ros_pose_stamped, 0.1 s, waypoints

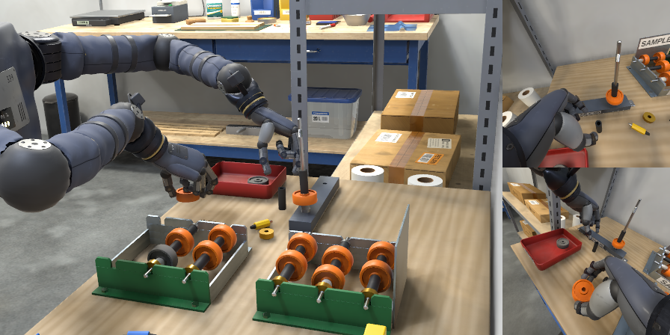R 443 73 62, -12 38 -92, 96 29 0, 43, tips 15 15 124, 24 73 125, 7 74 126, -10 40 65, -21 39 59. L 620 161 81, 4 -46 -89, -100 -7 -1, 27, tips 15 -18 125, 15 -76 126, 6 -44 74, -10 -40 66, -22 -40 59. Base. Camera 805 -1070 523, -19 92 -33, 98 18 -4
right_pose: {position: {x: 0.4432, y: 0.0730, z: 0.0621}, orientation: {x: -0.582, y: -0.787, z: -0.122, w: 0.166}}
right_gripper: {position: 0.0428}
right_thumb: {thumb_x: 0.0146, thumb_y: 0.0155, thumb_z: 0.1243}
right_index: {index_x: 0.0238, index_y: 0.0727, index_z: 0.1255}
right_middle: {middle_x: 0.0067, middle_y: 0.0739, middle_z: 0.1255}
right_ring: {ring_x: -0.0100, ring_y: 0.0399, ring_z: 0.0655}
right_little: {little_x: -0.0212, little_y: 0.0393, little_z: 0.0591}
left_pose: {position: {x: 0.6195, y: 0.1614, z: 0.0815}, orientation: {x: 0.710, y: -0.663, z: 0.174, w: 0.158}}
left_gripper: {position: 0.0267}
left_thumb: {thumb_x: 0.0148, thumb_y: -0.0179, thumb_z: 0.1246}
left_index: {index_x: 0.0147, index_y: -0.0756, index_z: 0.1259}
left_middle: {middle_x: 0.0064, middle_y: -0.0436, middle_z: 0.0741}
left_ring: {ring_x: -0.0098, ring_y: -0.0402, ring_z: 0.0660}
left_little: {little_x: -0.0217, little_y: -0.0396, little_z: 0.0592}
base: {forward: 0.0000, left: 0.0000, turn_left: 0.000}

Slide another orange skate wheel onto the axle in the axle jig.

right_pose: {position: {x: 0.5035, y: 0.0619, z: 0.1160}, orientation: {x: -0.577, y: -0.789, z: -0.126, w: 0.170}}
right_gripper: {position: 0.0270}
right_thumb: {thumb_x: 0.0158, thumb_y: 0.0275, thumb_z: 0.1225}
right_index: {index_x: 0.0230, index_y: 0.0664, index_z: 0.1243}
right_middle: {middle_x: 0.0058, middle_y: 0.0679, middle_z: 0.1238}
right_ring: {ring_x: -0.0100, ring_y: 0.0399, ring_z: 0.0611}
right_little: {little_x: -0.0201, little_y: 0.0393, little_z: 0.0553}
left_pose: {position: {x: 0.6200, y: 0.1615, z: 0.0814}, orientation: {x: 0.714, y: -0.660, z: 0.172, w: 0.159}}
left_thumb: {thumb_x: 0.0149, thumb_y: -0.0180, thumb_z: 0.1246}
left_index: {index_x: 0.0147, index_y: -0.0754, index_z: 0.1259}
left_middle: {middle_x: 0.0063, middle_y: -0.0438, middle_z: 0.0736}
left_ring: {ring_x: -0.0098, ring_y: -0.0400, ring_z: 0.0660}
left_little: {little_x: -0.0208, little_y: -0.0386, little_z: 0.0600}
base: {forward: 0.0001, left: 0.0000, turn_left: 0.000}
